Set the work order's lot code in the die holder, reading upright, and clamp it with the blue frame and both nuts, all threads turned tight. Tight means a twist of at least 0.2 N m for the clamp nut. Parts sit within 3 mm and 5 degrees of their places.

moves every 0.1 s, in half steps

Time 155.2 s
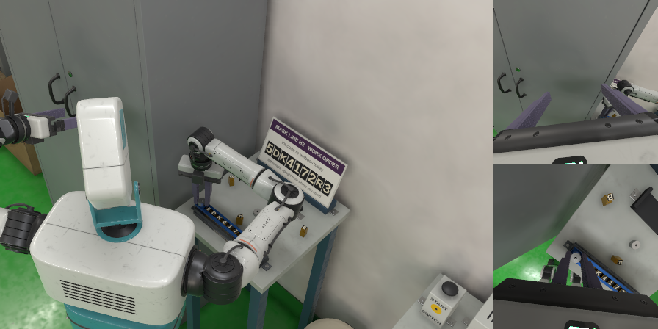C547 R480847529500600500594500467025e538787482 L399760530557537573582466453128e312793476

R501500498500610500500
R501500498500610500500
R501500498500610500500
R500500500500610500500
R500500500500610500500e497502501
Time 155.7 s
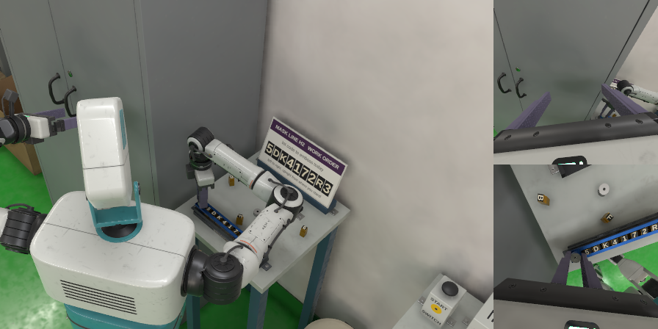C547 R481847529500600500518500402025e538789482 L399760530557537573582466453128e312793476

R500500500500610500500
R500500500500602500510
R500500500500562500507
R500500500500522500500
hold
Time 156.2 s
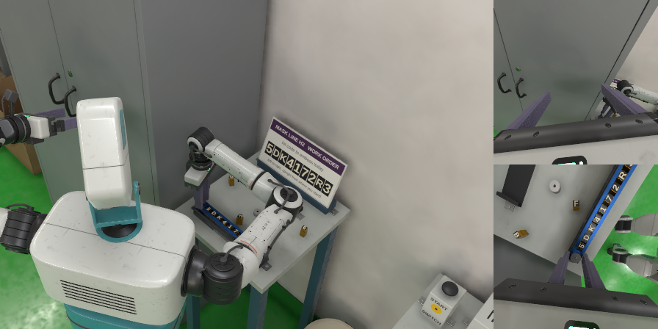C547 R481847529500600500460500409032e537790482 L399760530557537573582466453128e312793476

R498500499500492500500
R498500499500456500500
R500500500500420500500
R502500501500404500500
R500500500500400500500
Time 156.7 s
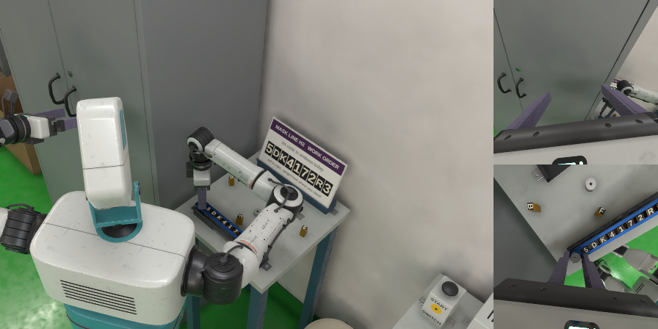C547 R480847529501600500519500402032e538789482 L399760530557537573582466453128e312793476

R500500500499400502500
R500498500499402502500
R500500500500402500500
R500500500500400500500
R500500500500400500500
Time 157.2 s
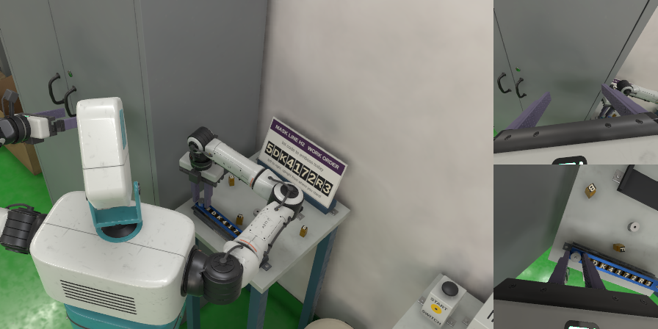C547 R480847529500600500591500458032e538787482 L399760530557537573582466453128e312793476

R500500500500400500500
R500500500500400500500
R500500500500402500500
R500500500500402500500
R500500500499400502500
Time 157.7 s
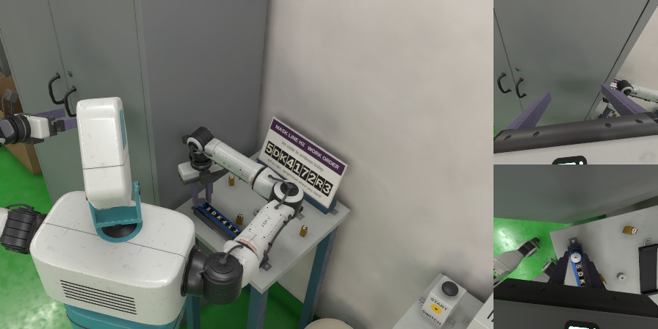C547 R480847529500600500587500550032e538785482 L399760530557537573582466453128e312793476

R500500500499400502500
R502500501500402500500
R500500500500402500500
R500500500500400500500
R500500500500400500500
